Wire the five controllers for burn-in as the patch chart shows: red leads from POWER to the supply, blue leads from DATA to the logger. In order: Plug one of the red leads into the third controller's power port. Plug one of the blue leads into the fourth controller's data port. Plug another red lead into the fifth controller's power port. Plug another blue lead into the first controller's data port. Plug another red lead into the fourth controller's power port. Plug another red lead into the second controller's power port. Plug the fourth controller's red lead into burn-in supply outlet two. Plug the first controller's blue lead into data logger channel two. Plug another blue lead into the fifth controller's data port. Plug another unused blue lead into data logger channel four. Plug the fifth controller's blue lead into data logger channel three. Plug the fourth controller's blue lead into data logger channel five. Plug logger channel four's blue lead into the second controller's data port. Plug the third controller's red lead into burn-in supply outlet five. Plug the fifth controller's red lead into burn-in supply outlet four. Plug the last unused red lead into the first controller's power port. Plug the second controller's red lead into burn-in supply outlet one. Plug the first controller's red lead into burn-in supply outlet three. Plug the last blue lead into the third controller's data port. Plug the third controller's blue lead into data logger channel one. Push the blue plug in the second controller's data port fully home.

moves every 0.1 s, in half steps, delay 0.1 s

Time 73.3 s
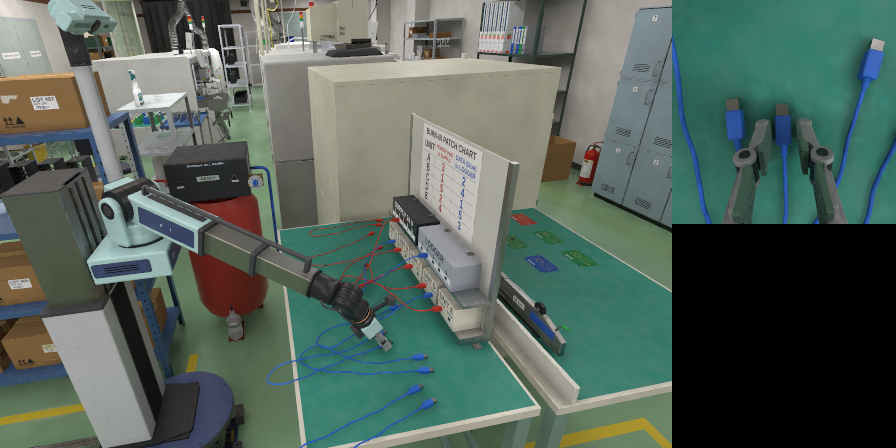C526 R527711478545587521542500409024e480656476

R500502500500500500476
hold
hold
hold
hold
hold
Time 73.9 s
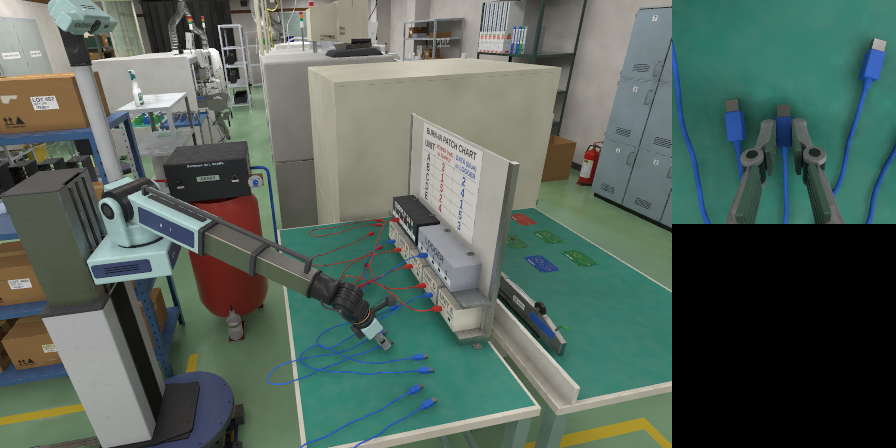C526 R527712478545587521542500409014e480656476

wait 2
R494470496
R498444496500502500500
R531436505500508500500
R575450517500516500500
R612470530500520500500
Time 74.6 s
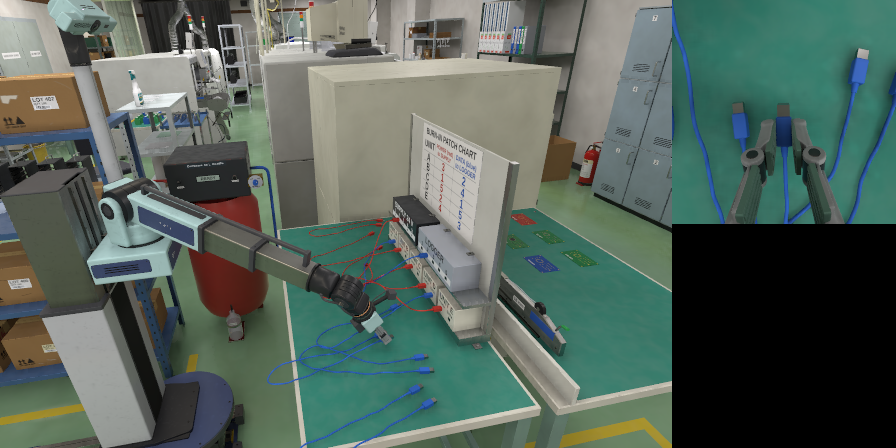C526 R529704478546587520540500408014e480651476

R633482535500524500500
R639486539502524499500
R639488539502524499500
R627490536502522499500
R605492529499518498500
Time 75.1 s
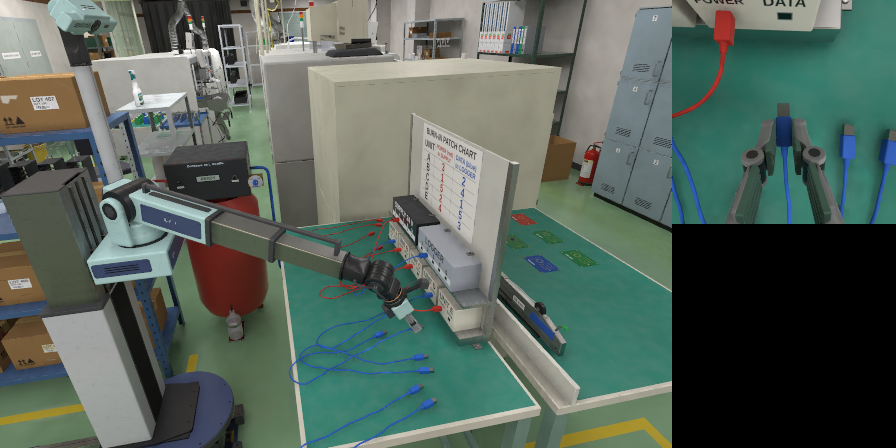C526 R554701485548587513525500403014e501647484

R570494519499512498500
R538496510
hold
hold
hold
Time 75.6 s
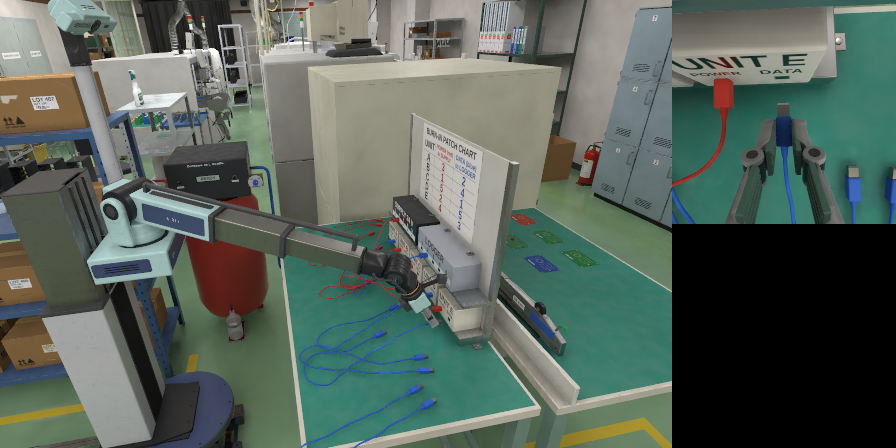C526 R565700488549587510519500402014e513647489

hold
R514498502500498500500
R527496505502496499500
R537496508
R537498508
R535498507
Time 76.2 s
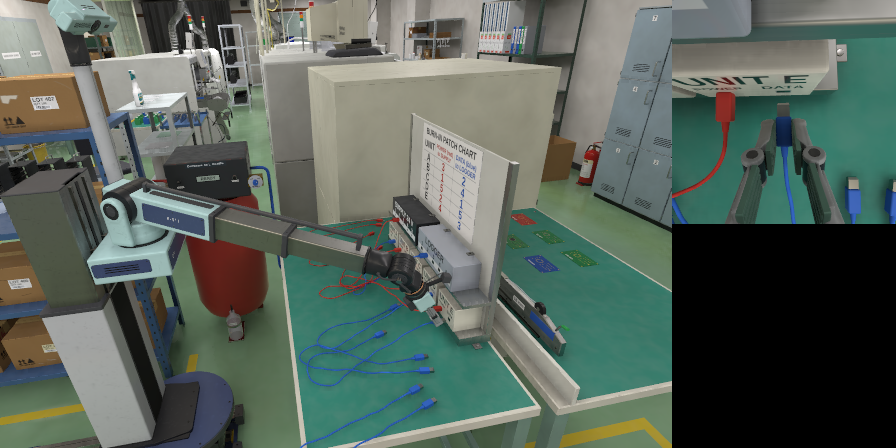C526 R569700489549586511520501402014e516646489

R531500505
R521500503
hold
hold
hold
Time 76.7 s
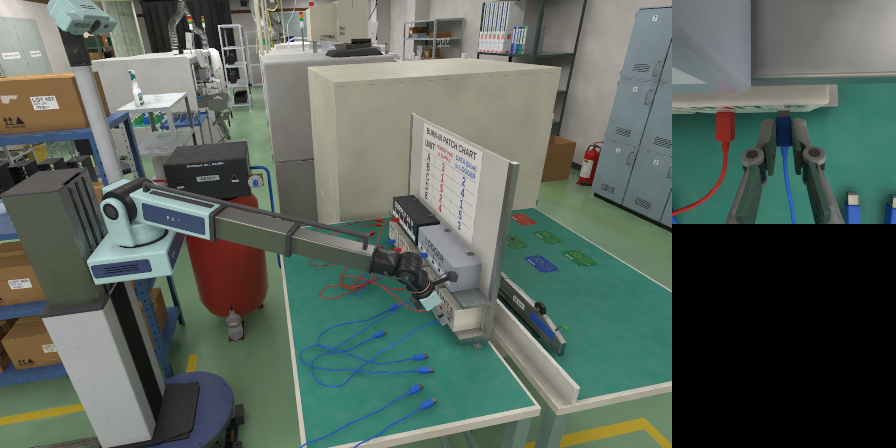C526 R573699489549587511521501402014e521646489

R515502504
R525502506
hold
hold
R505502502
R498502501
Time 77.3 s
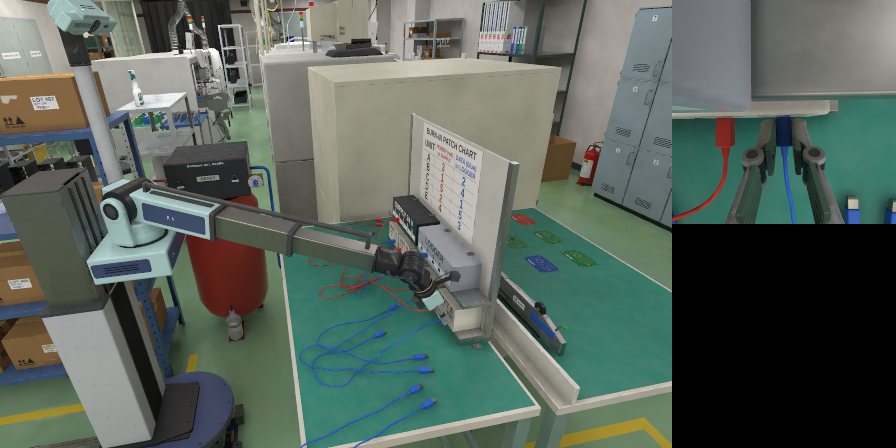C526 R574699489548587511521501402014e523646490

R496502500
hold
hold
R496500502501498502510
hold
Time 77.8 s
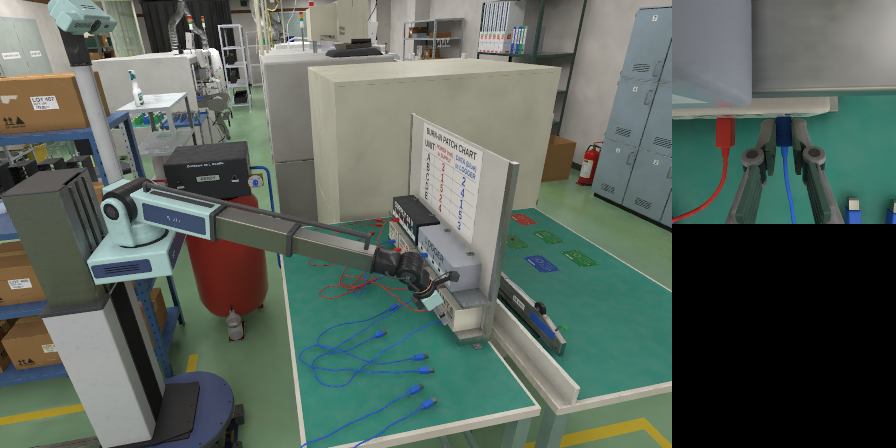C526 R574699489550586511520501402014e522646490

hold
hold
R499500498500500500500
hold
R491488495
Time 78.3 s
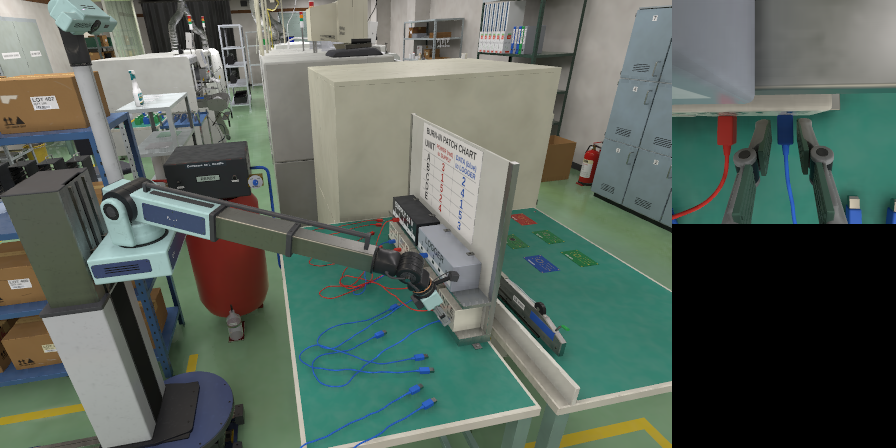C526 R574699490549587511521501402024e522646490

R475464490
R458452465500496500500
R446458431500492500500
R441474397500490500500
R441490380500486500500
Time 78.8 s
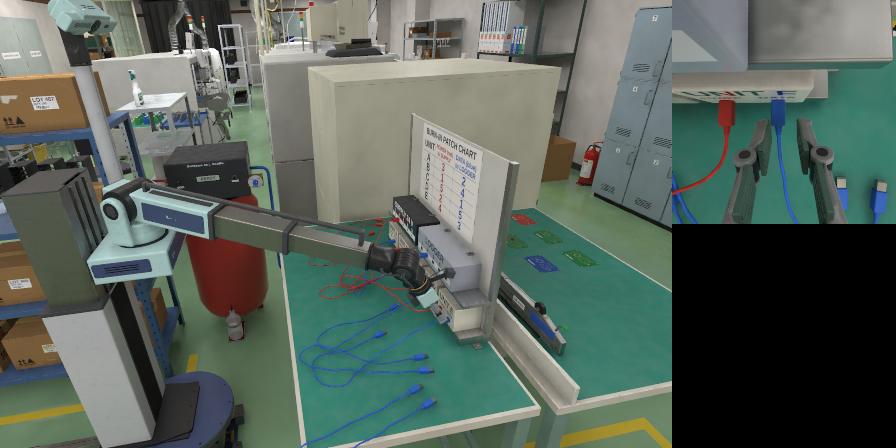C526 R569694485549586512522501403024e517641486

R441498371500486500500
R440502367500486500500
R441504366498486501500
R440506367498486501500
R441504366498484501500
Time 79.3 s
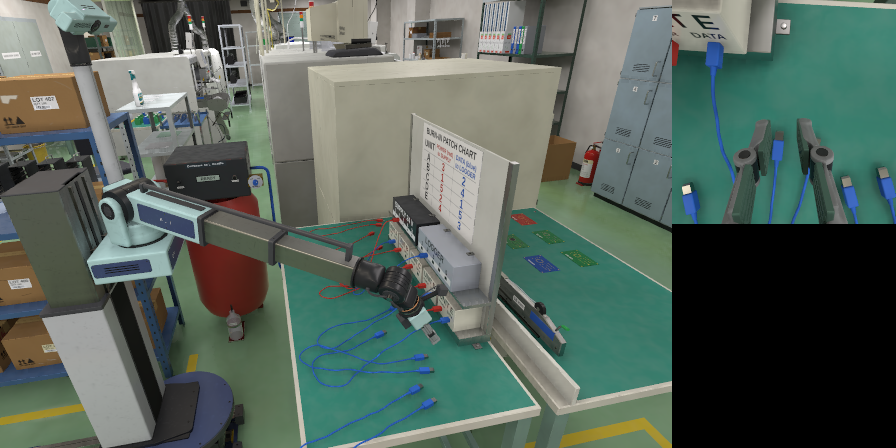C526 R558693461547587516531501405024e508640462

R440504367500484500500
R440504364500486500500
R440504364500486500500
R443504374500486500500
R451504390500488500500
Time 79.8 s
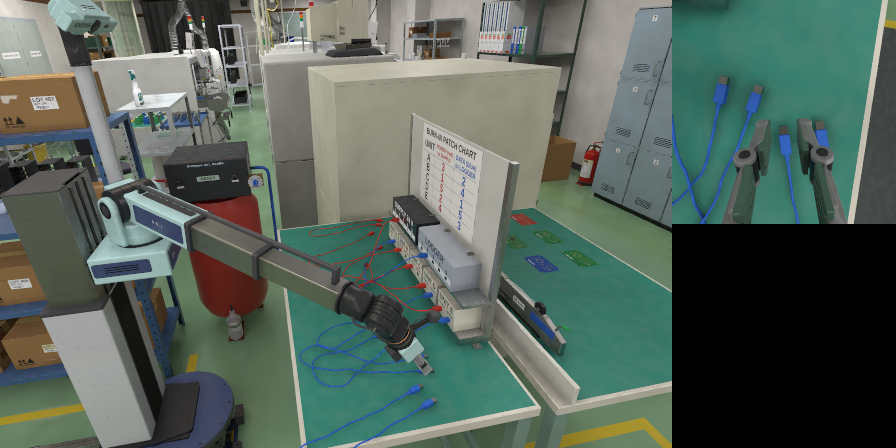C526 R546694435546587520540500408024e500641437

R462502418500490500500
R477502449
hold
hold
hold
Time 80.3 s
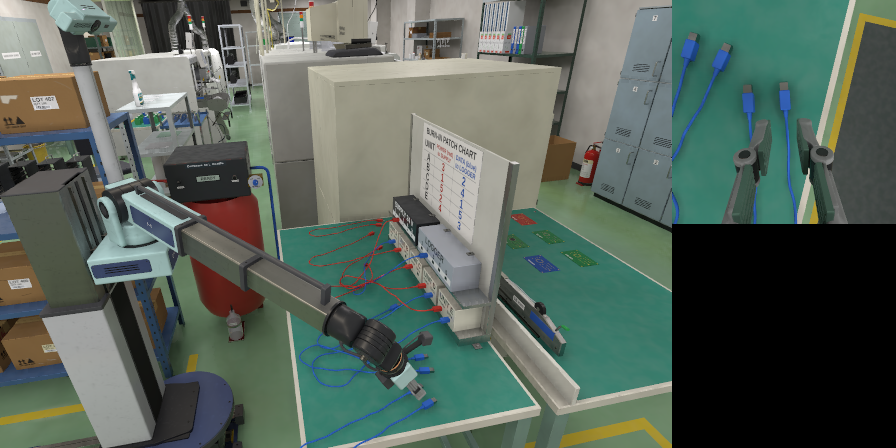C526 R540694420544587523546500411024e495642421

hold
R512522507
R524546513498498501500
R538568519
R543578519
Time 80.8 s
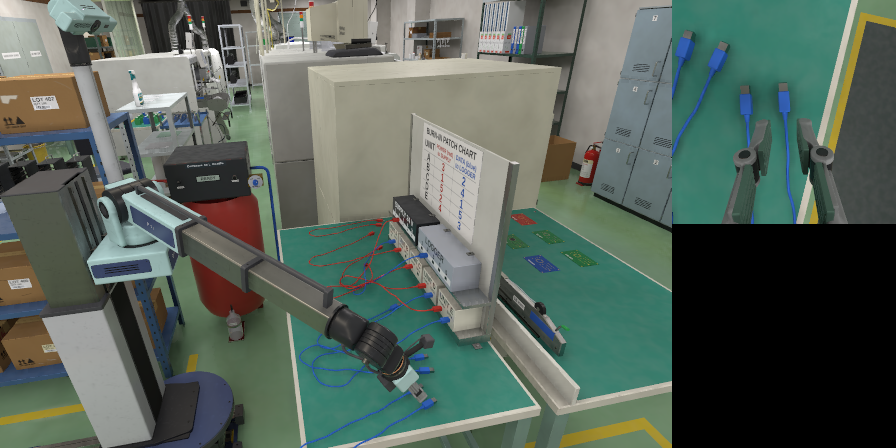C526 R542698421544587523546500411024e496644422

R538574519500498500500
R532564516
R523544511
R513528509
R507514505
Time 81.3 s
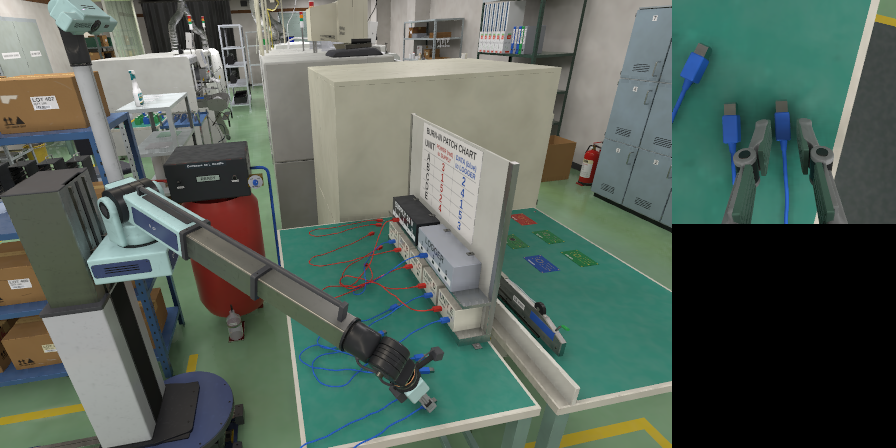C526 R548710424544587524547500412024e503655424

hold
hold
R500500500500500500476
hold
hold
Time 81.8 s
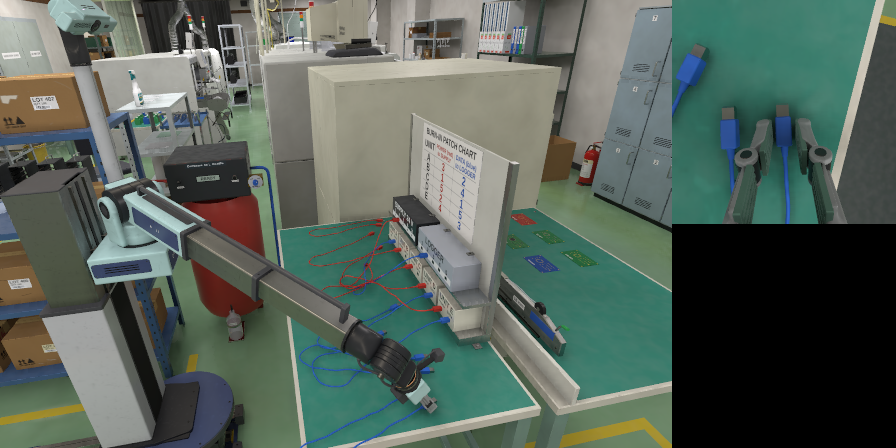C526 R549711424544587524547500412015e504657425

hold
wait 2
R489468501
R482438509500502500500
R488420544500506500500
R500422587500510500500
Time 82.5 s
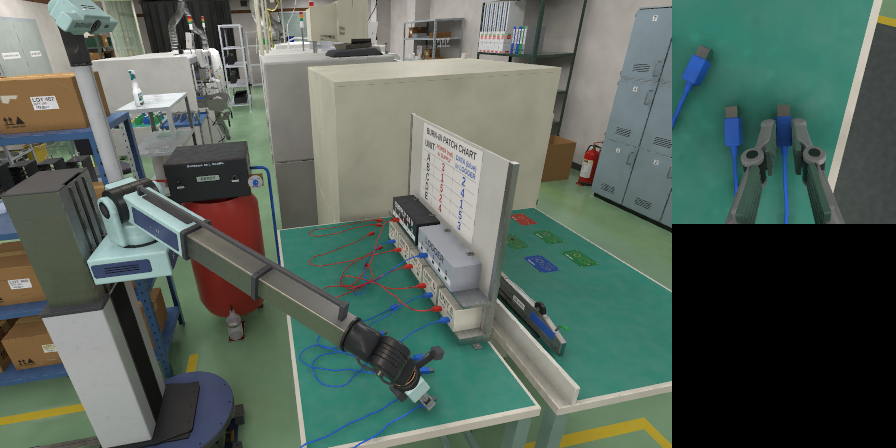C526 R548708424544587523547500412014e503654425

R515432622500512500500
R521440639500514500500
R525444646500514500500
R525444648499514498500
R526446650499514498500
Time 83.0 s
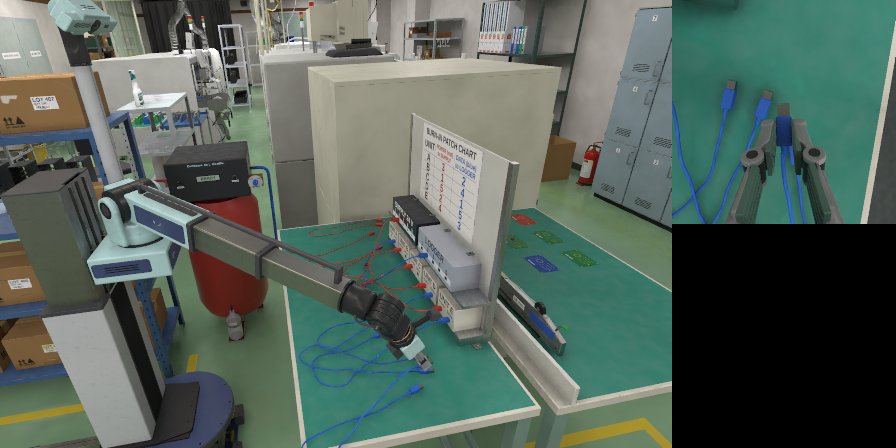C526 R550694448545587519539500408014e502640451

R526446650500514500500
R529446651502514499500
R528446649502514499500
R527446647502514499500
R526446650500514500500
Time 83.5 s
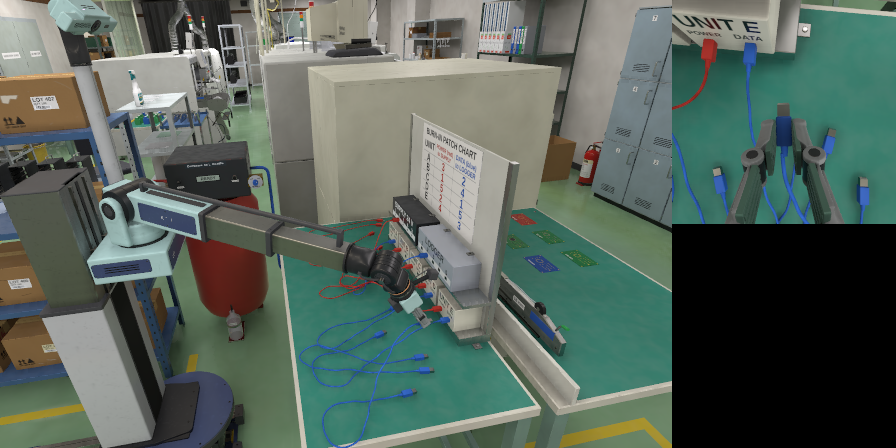C526 R555683476548587515530500405014e505631479

R526444650500514500500
R526446645500514500500
R522452632502512499500
R519460613502510499500
R513472576501508497500
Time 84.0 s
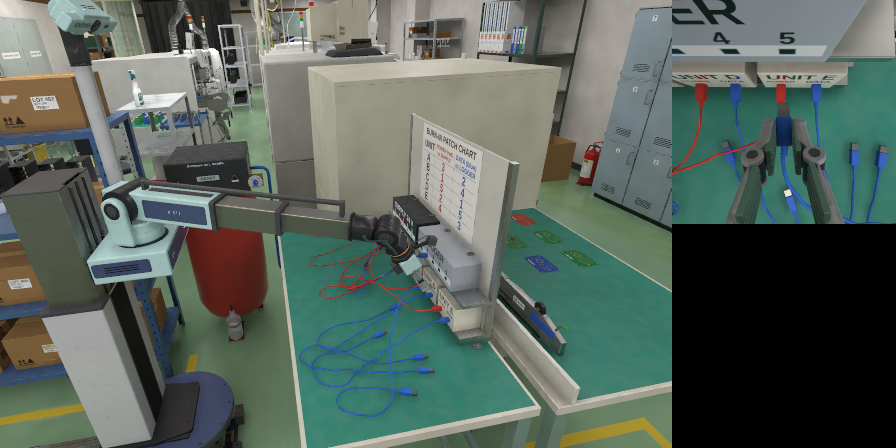C526 R559674502548587511522500403014e507623501

R507484541
R503494516500502500500
hold
hold
hold
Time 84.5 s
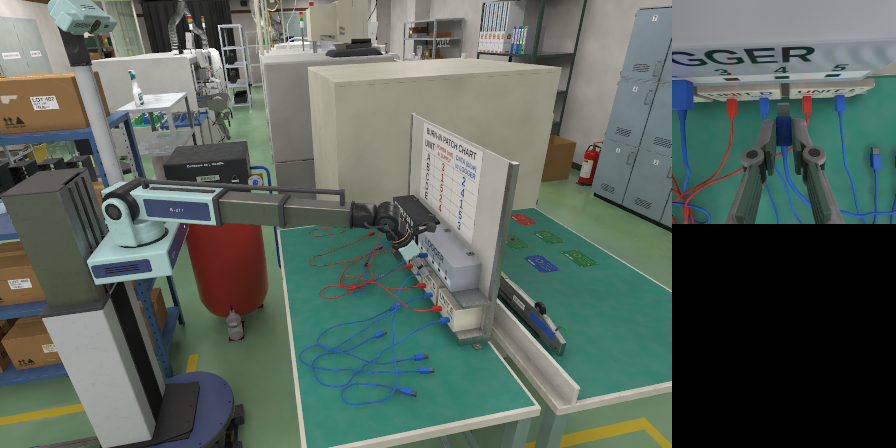C526 R561670511549586509519500402014e508620510

R515496504500498500500
R529492506500496500500
R539492508
R541496507
R539498508
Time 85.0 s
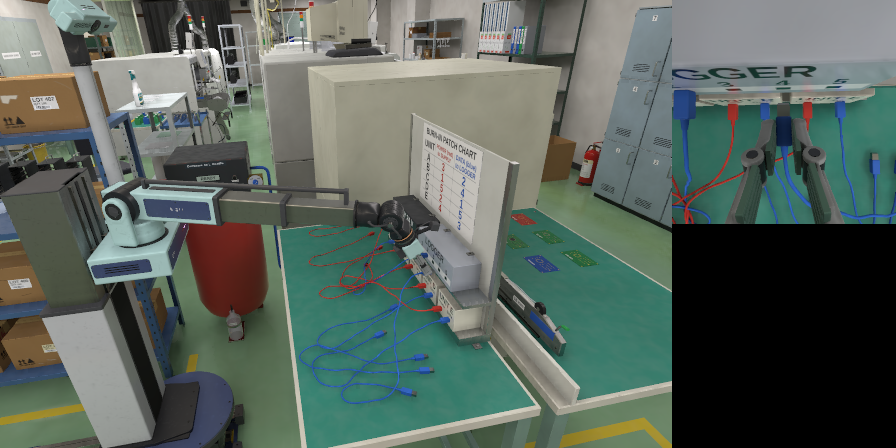C526 R564670512549587510520500402014e511620510

R539500508
R535500507
R534502506
R527502505
R520502504
